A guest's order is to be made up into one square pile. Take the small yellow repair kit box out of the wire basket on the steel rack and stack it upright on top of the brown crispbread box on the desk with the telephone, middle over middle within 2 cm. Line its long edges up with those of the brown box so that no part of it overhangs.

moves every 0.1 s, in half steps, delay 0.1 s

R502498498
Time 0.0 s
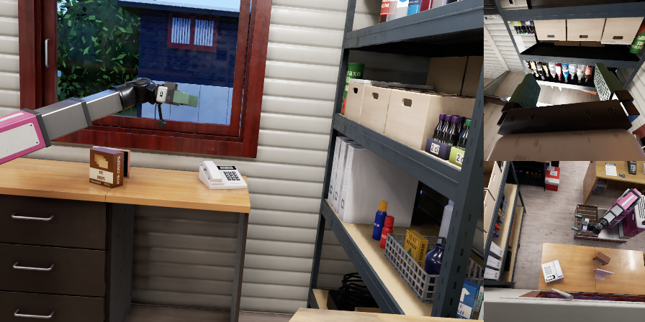C513 R462536622598506480518515597094e399540614

R508500495504500502500
R515504493510498503500
R529512488519496507500
R541518483527496510500
R550520478533496511500
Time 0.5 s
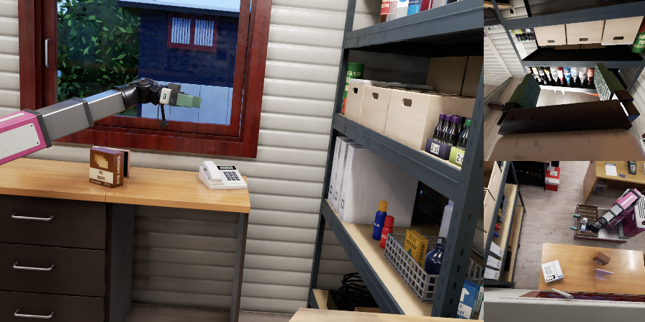C513 R467539620598513484516504599094e404540611

R554522478537496511500
R558524475539496513500
R558526475539498513500
R558524475539500513500
R558526477539502513500
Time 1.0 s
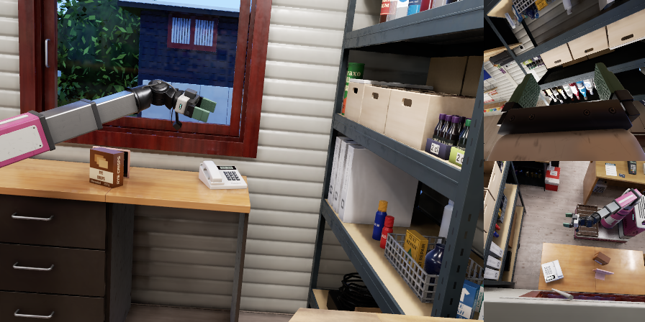C513 R481546615596527493515472595094e417540602

R560524475539502513500
R560524475539504511500
R558524475539504511500
R560526475539506513500
R560526475539506513500
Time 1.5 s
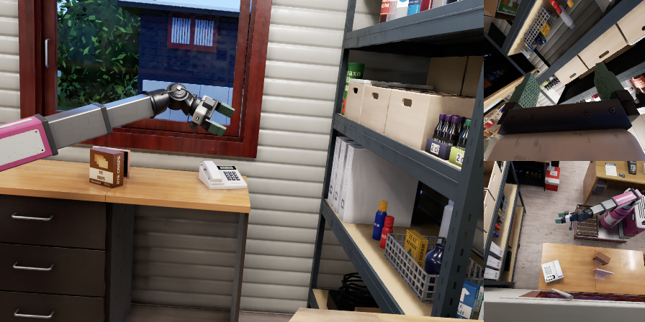C513 R497553609592539501522443579094e433541594

R562526475537508511500
R562524475537508511500
R562524475537510511500
R562524473537510513500
R562526475537512513500
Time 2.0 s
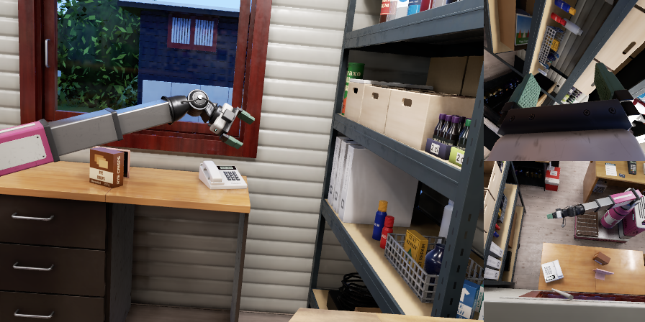C513 R513560603588546509535424554094e450543586

R564526475537512511500
R564528475537514511500
R566526473537514511500
R566526473535516511500
R568526473535516511500
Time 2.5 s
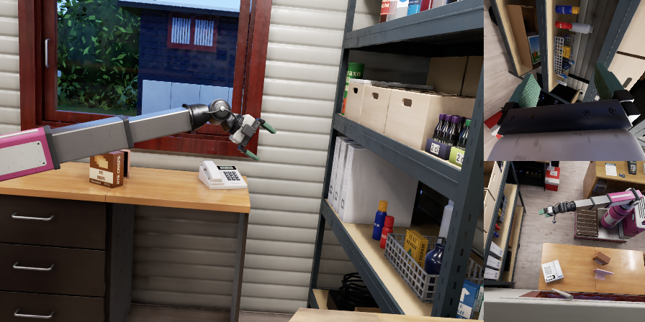C513 R530567597585551514548415522094e467547579

R568528475535518511500
R570528472535518511500
R568528475535518511500
R570528472533520511500
R572530472533520511500
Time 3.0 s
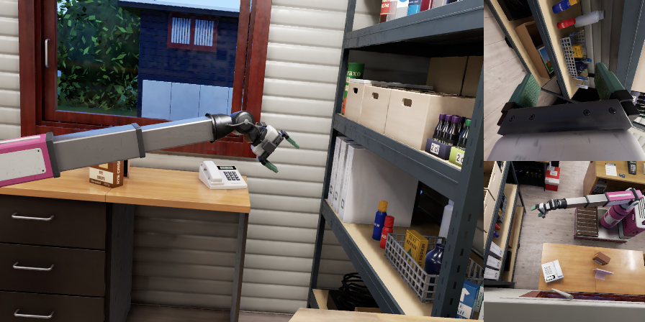C513 R547575591582555518557419487094e485553572

R574530470533522511500
R574530470533522509500
R574530474531522510500
R576532472531524510500
R578532472531526510500
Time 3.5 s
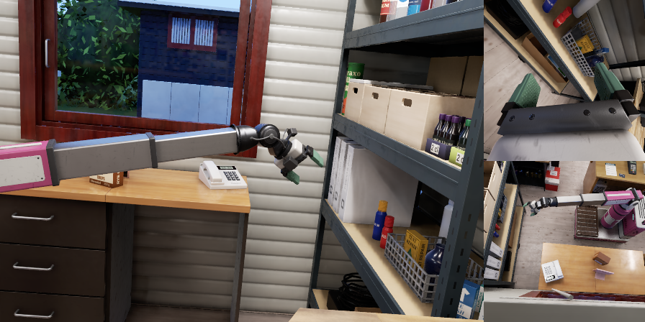C513 R567583584580557518558433454094e505559567

R578532472531526510500
R580534470529526510500
R582536471529526510500
R584536471529528510500
R584536471529528510500
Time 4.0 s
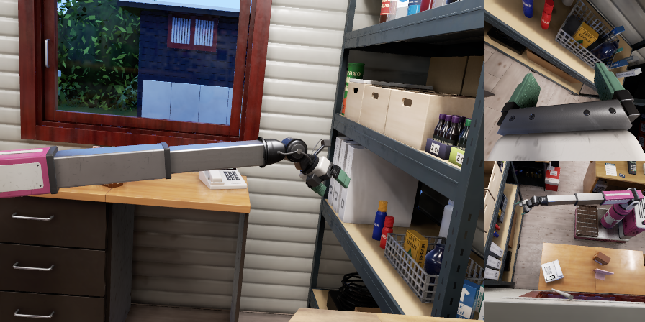C513 R588593577579560515549454426094e526566562

R584538471527528508500
R584538473527530508500
R584538475527530508500
R582538475527530508500
R580538478527528506500
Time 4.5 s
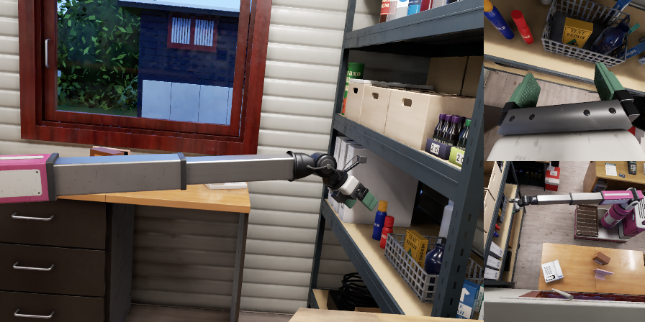C513 R609603571577563509529477407094e548574559

R579536480525528506500
R571532484522524504500
R559528489520522504500
R545522490516518503500
R536518493510514503500
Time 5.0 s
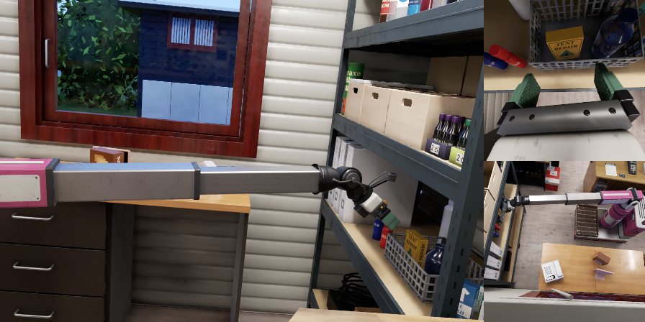C513 R626612567576564505509497400094e565581558

R522510494506508502500
R510504497
hold
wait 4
R500496498
R500494498
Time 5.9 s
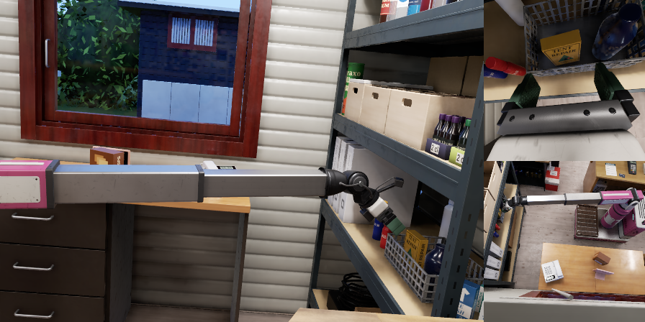C513 R629613567576565504506500400094e568582558

hold
hold
R502498500
R518500499500498500500
R536502499500496500500
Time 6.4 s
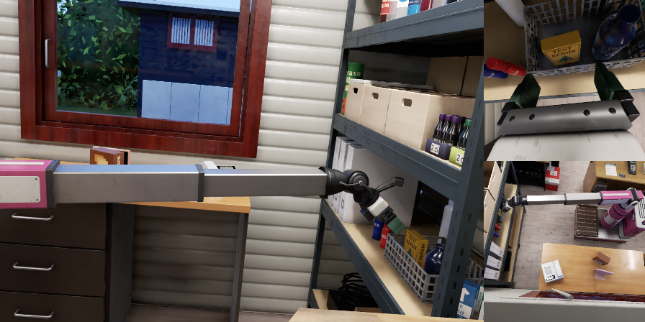C513 R630613567576565505506500400094e570582558

R554516502500492500500
R561528505500488500500
R559538505502490500500
R551536506
R541532507500498500500
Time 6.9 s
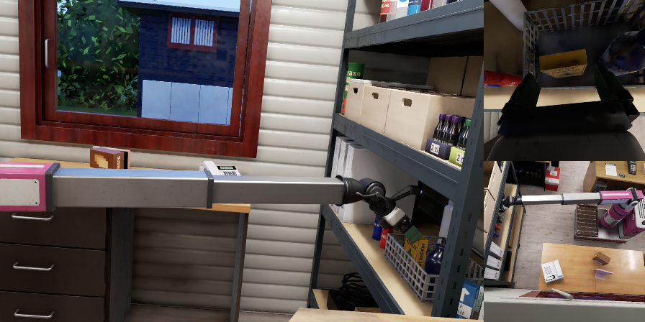C513 R644620568575565510513500401094e584589557

R535528505
R530524504
R528522502
R524518502
R520514502
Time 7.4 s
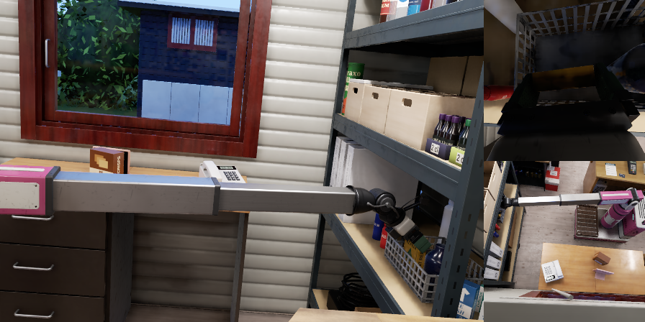C513 R652627569575565510513500401094e592595558

R512506501
hold
R500496498500500500497
hold
R498498500
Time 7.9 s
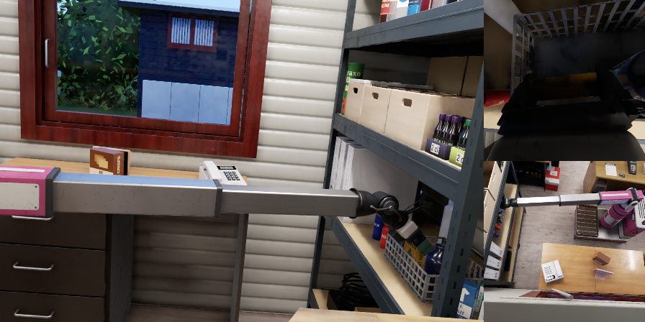C513 R654628569575565510513500401091e593596558

R498498500500500500497
hold
R500496498500500500497
hold
R500498498500500498497
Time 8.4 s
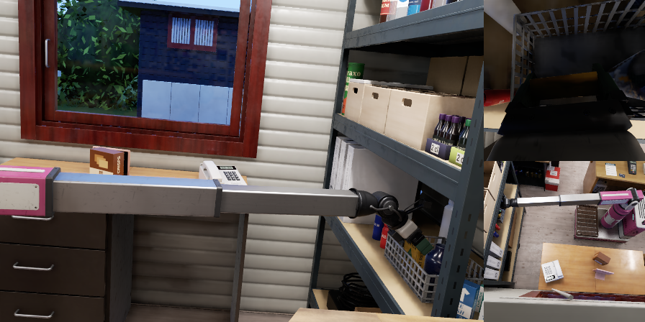C513 R654628569575565510513500401086e593596558

R500498500
hold
R500498500500500500497
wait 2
R498478498
R496456498502500496500
R492432499501500492500
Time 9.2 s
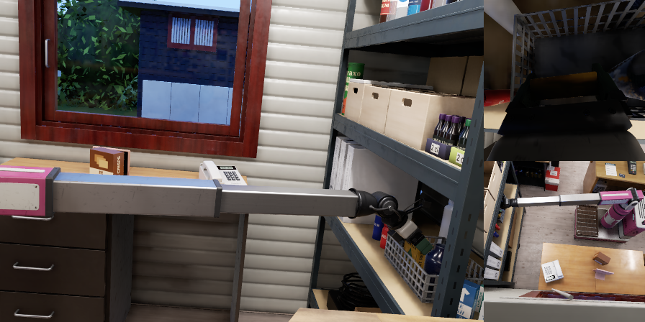C513 R653626569576564510513500401084e592593558

R488424497503500488500
R480416498503500486500
R474414498503500484500
R458416503501500488500
R442424505
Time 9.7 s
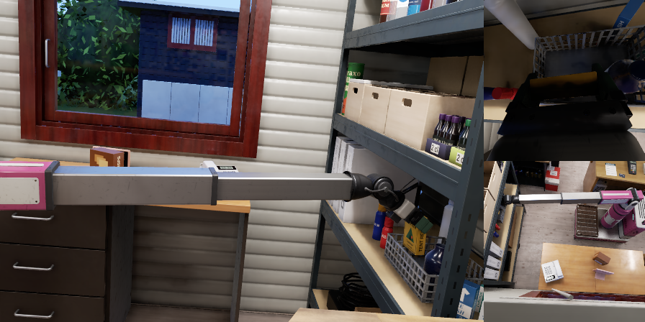C513 R649606569583555511513500401084e583579557

R422436508500500498500
R408444509
R397456512
R391458511500498500500
R389458513500494500500
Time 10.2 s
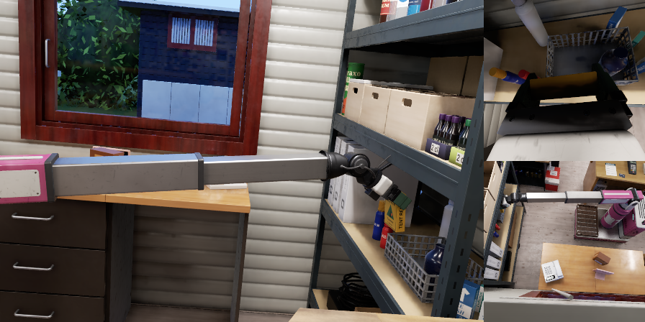C513 R626592572584554511514500401084e559567559

R389458515500490504500
R395460518497488514500
R403462518494486527500
R413466521493486535500
R419472520491486537500
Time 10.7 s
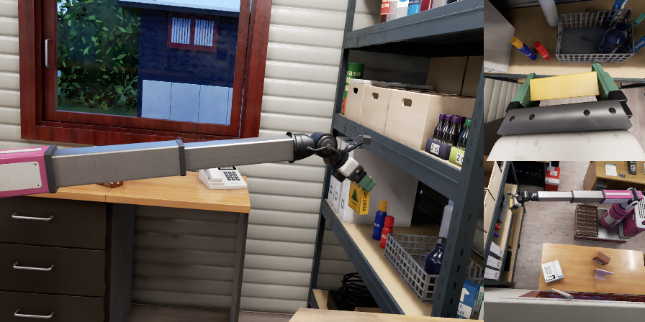C513 R599583576575564517523500403084e539553560

R412474523491484533500
R400476524492482529500
R387476523495480516500
R385476519498480506500
R383478515500480502500
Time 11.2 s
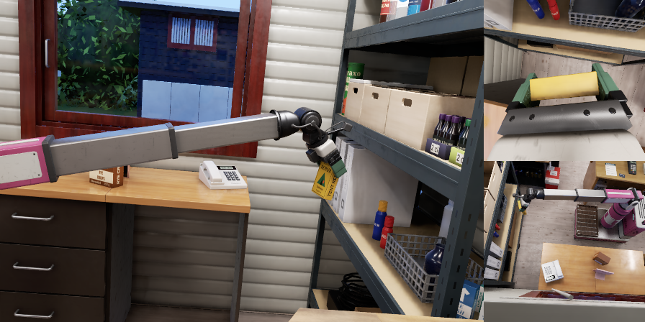C513 R574577582556580522537500407084e521542563

R383478517500480500500
R381482519500478500500
R381486519500478500500
R383486519500478500500
R381486519500478500500
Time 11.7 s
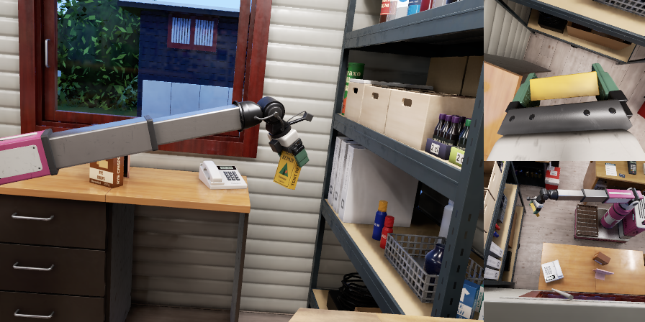C513 R543573586551580532554500416084e494539562

R381486523500478500500
R382488525502478500500
R384488525502478502500
R384488525500478502500
R382490529500478500500
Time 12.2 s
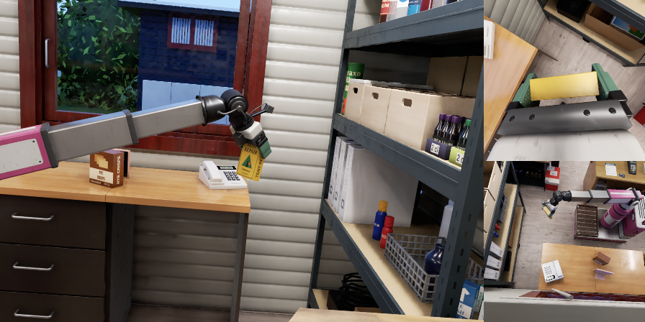C513 R513570592543580541569500428084e468537563

R382492531500478500500
R384492531500478500500
R384492533500478500500
R384492533500478500500
R384494535500480502500
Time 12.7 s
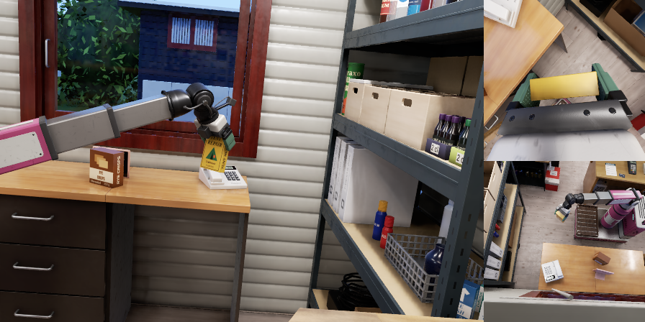C513 R483568601535580549582499442084e442537567

R387494537502480502500
R385496539502480500500
R387496541500482500500
R387498543500484500500
R389498545500484502500
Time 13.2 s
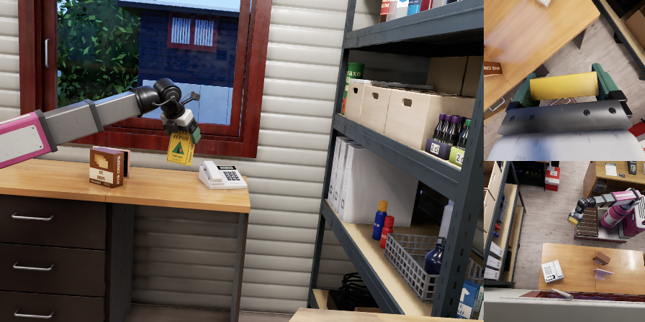C513 R453568611526580554590499457084e419537573

R389500545500486502500
R393500545500486500500
R397500544502488500500
R411500541502490500500
R425500536500494502500
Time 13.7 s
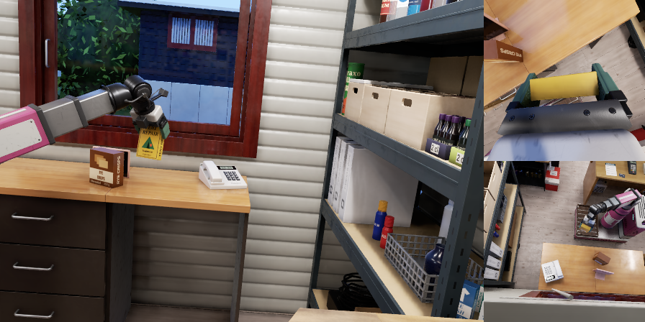C513 R425568623520580557595500468084e397538581

R442500529500494502500
R456500522
R477498512
hold
hold
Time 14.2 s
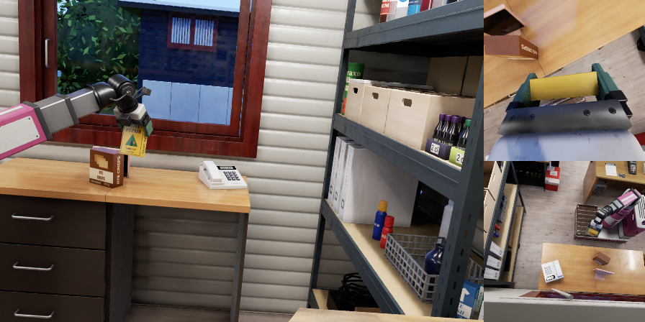C513 R413569629517580557596500471084e389539585

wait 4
R502498496
hold
R502498498
hold
hold
R491496513
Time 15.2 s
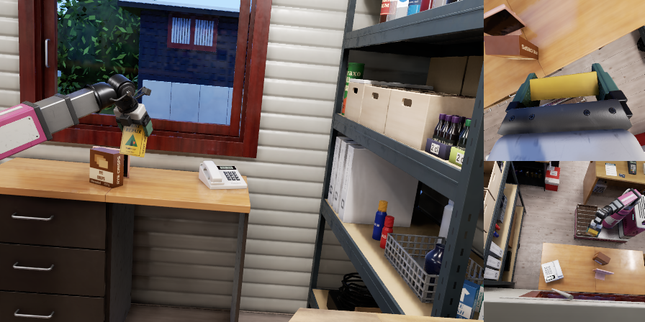C513 R414569629517580557596500471084e389539585

R478496530
R462496549504502498500
R451494562506504498500
R440492573510508497500
R434492581512510495500
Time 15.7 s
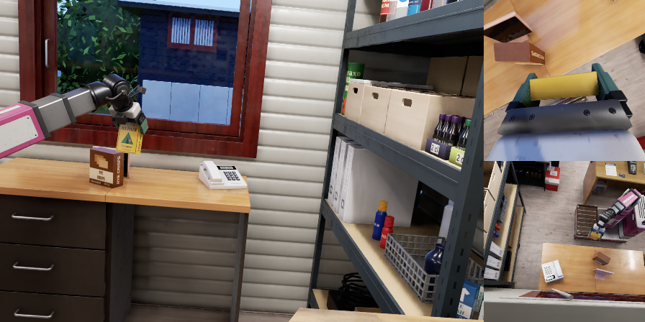C513 R405568640519578559595500469084e379539595

R428492582516512495500
R430492582516512495500
R432492580516512495500
R436494577514510495500
R443498569510508497500
